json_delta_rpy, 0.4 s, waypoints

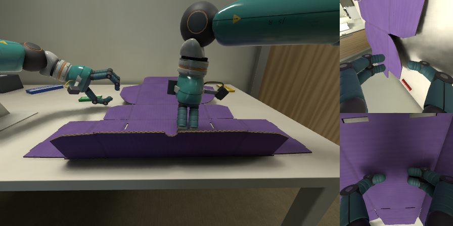R 495 -28 3, 0 12 -99, -100 -1 0, 42, tips 0 -30 130, 12 29 130, -12 29 131. L 685 192 53, 35 -77 -53, 15 61 -78, 43, tips 0 30 129, 12 -30 131, -12 -29 131. Base. Head 0 24. Camera 191 0 197, 91 0 -41, 0 -100 0

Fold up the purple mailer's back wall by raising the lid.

{"right": {"position": {"x": 0.3, "y": -1.0, "z": -10.2}, "rotation": {"roll": 0.2, "pitch": -0.3, "yaw": 0.0}, "grip": 0.35, "thumb": {"thumb_x": 0.0, "thumb_y": -0.1, "thumb_z": -0.1}, "index": {"index_x": 0.0, "index_y": 3.1, "index_z": 6.8}, "middle": {"middle_x": 0.0, "middle_y": -0.4, "middle_z": 0.2}}, "left": {"position": {"x": 10.4, "y": -0.7, "z": -1.6}, "rotation": {"roll": 6.5, "pitch": 8.0, "yaw": 14.0}, "thumb": {"thumb_x": 0.0, "thumb_y": 0.8, "thumb_z": 0.9}, "index": {"index_x": 0.0, "index_y": -0.2, "index_z": 0.0}, "middle": {"middle_x": 0.0, "middle_y": 0.1, "middle_z": 0.1}}, "base": {"forward": 0.1, "left": 0.2, "turn_left": 0.0}}
